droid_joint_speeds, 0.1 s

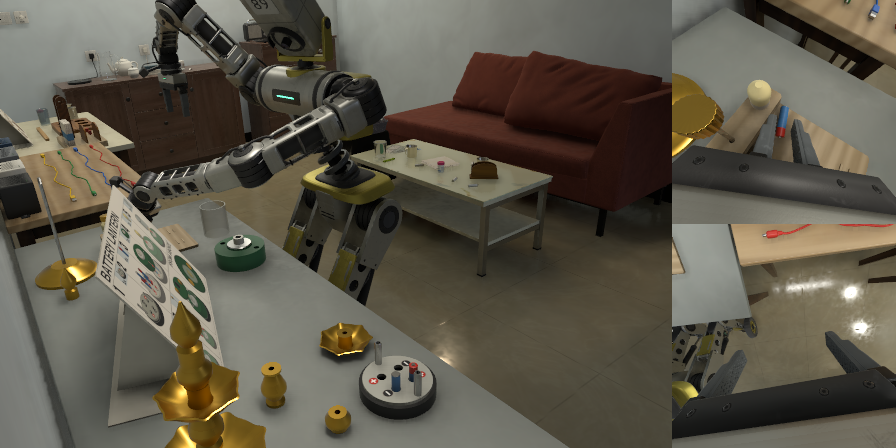R joints 143 11 93 110 42 64 72, 160 -553 275, 0 0 -100, 0 -100 0, 110. L joints 67 -17 -90 42 -90 36 -29, 495 -260 47, 16 -69 -71, -98 -22 0, 22. Torso joints 355. Base. Camera 904 1127 614, -58 -70 -41, -75 66 -6

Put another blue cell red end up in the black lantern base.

[0.00, 0.00, 0.00, 0.00, 0.00, 0.00, 0.00, 0.00, -0.13, -0.09, 0.04, -0.23, 0.06, -0.05, -0.24, 0.80, 0.000, 0.000, 0.000, 0.00]
